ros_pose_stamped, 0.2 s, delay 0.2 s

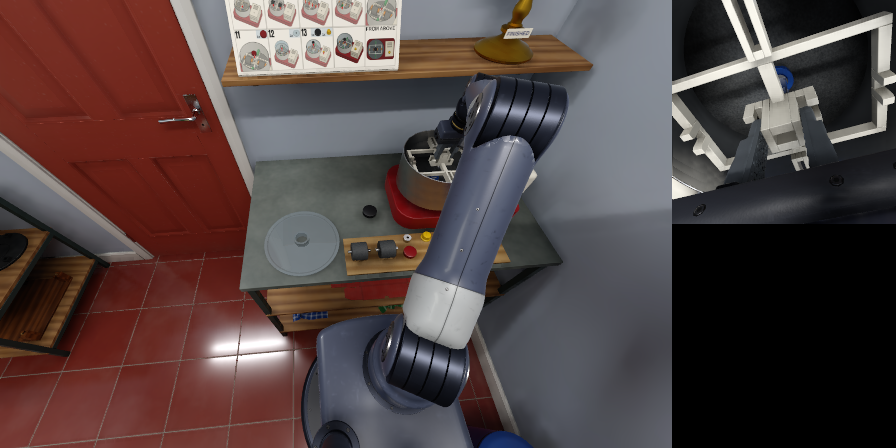R 617 -261 231, 18 0 -98, 2 100 1, 31. Base. Camera 13 145 773, 57 -6 -82, -11 -99 0
pose: {position: {x: 0.6171, y: -0.2611, z: 0.2314}, orientation: {x: 0.011, y: 0.996, z: 0.003, w: 0.091}}
gripper: {position: 0.0315}
base: {forward: 0.0000, left: 0.0000, turn_left: 0.000}

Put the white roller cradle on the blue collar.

pose: {position: {x: 0.6174, y: -0.2607, z: 0.2222}, orientation: {x: 0.011, y: 0.996, z: 0.003, w: 0.092}}
gripper: {position: 0.0197}
